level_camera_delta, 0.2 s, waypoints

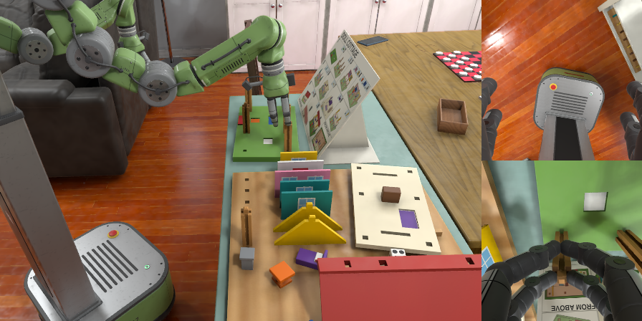R 93 557 998, 16 99 -1, 7 0 100, 0, tips 18 -7 146, 18 6 146, -18 12 147, -18 -13 147. L -407 552 1365, 0 100 0, 82 0 -57, 126, tips 18 74 147, 18 -74 147, -18 -74 147, -18 74 147. Base. Camera 679, -2 57 82, 100 4 0

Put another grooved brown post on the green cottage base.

R498505500500500502500t500502499i500497499m500494498r500507498 L501500500500500500500 B500500500
